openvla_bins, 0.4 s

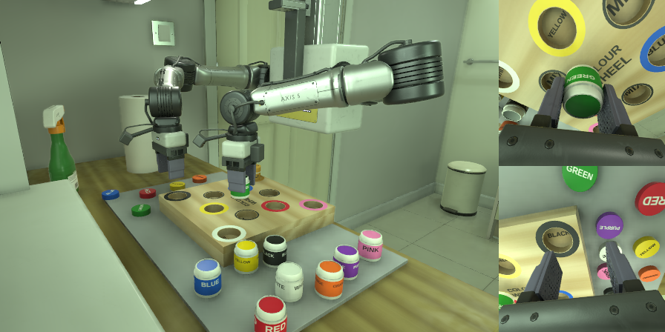R -201 11 836, 0 96 30, -60 -24 77, 57. L -16 39 750, 0 96 28, 41 -26 87, 42. Base. Camera 366, 1 -96 -29

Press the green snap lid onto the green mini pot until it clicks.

81 166 114 128 128 128 153 89 122 166 129 104 122 99 128 128 128
